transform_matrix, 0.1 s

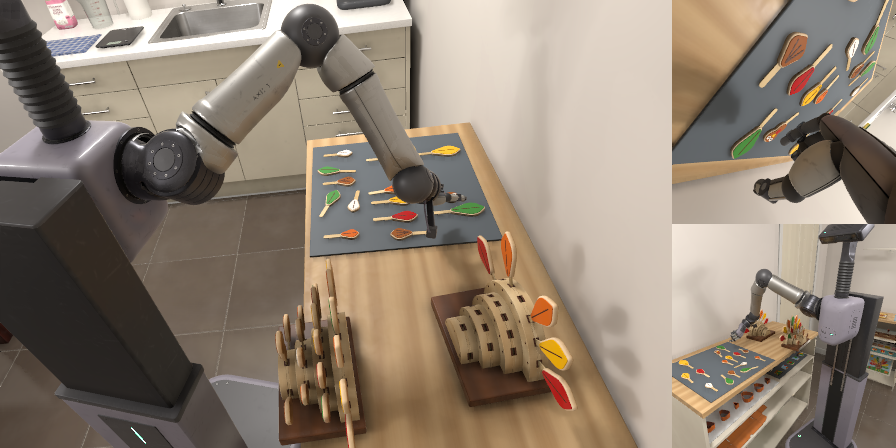R 340 -563 89, 50 -74 -45, 55 67 -50, 33, tips 12 8 104, 12 71 106, 5 37 62, -9 34 56. Base. Camera -424 -561 712, 70 24 -67, 23 -97 -11
matrix: -0.668 0.553 0.498 0.340 0.001 0.670 -0.743 -0.563 -0.744 -0.495 -0.448 0.089; gripper: 0.033; thumb: 0.012 0.008 0.104; index: 0.012 0.071 0.106; middle: 0.005 0.037 0.062; ring: -0.009 0.034 0.056
base: 0.000 0.000 0.000

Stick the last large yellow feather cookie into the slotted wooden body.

matrix: -0.621 0.668 0.410 0.389 0.289 0.682 -0.672 -0.567 -0.728 -0.299 -0.617 0.088; gripper: 0.034; thumb: 0.012 0.008 0.105; index: 0.013 0.071 0.106; middle: 0.005 0.037 0.063
